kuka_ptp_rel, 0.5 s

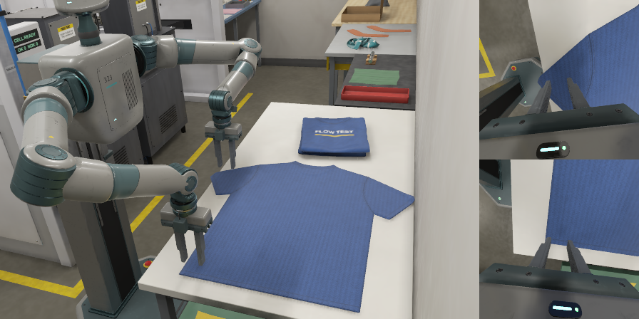R joints 94 55 -123 122 -105 64 -20, 473 -308 874, 0 0 -100, 100 0 0, 42. L joints 77 48 -107 138 -116 80 4, 379 206 874, 0 0 -100, 100 0 0, 42. Torso joints 773. Base. Camera 954 -1111 1687, -32 81 -49, 94 33 -7

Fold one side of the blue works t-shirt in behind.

R: PTP_REL {A1 -0.94, A2 0.34, A3 -0.31, A4 0.10, A5 -1.25, A6 -0.53, A7 0.29}
L: PTP_REL {A1 -1.10, A2 -0.12, A3 -0.44, A4 -0.35, A5 -1.40, A6 -0.31, A7 0.13}
